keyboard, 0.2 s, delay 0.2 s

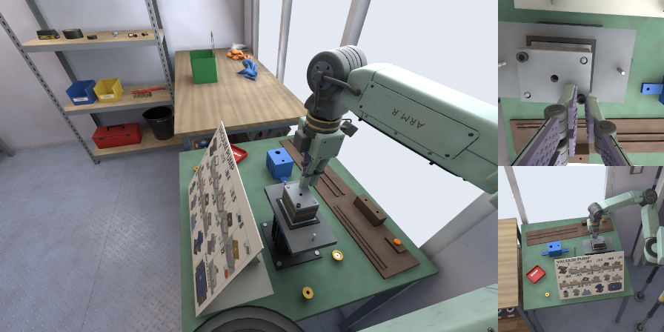R 140 354 349, 0 100 0, -30 0 95, 8. Base. Head 0 42. Camera 586, 0 67 74, 100 0 0

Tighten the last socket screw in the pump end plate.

> a2 s3 e23 x7
